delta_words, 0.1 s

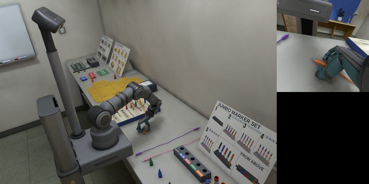R -100 978 1331, 2 84 -54, -100 0 -4, 13, tips 14 22 90, 14 57 91, 5 37 62. Base. Camera 981, -6 45 89, 99 14 0

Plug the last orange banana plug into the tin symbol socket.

R down 4 near 1 tipaway 0 open 1t500500500i500500500m500500499 B500500500
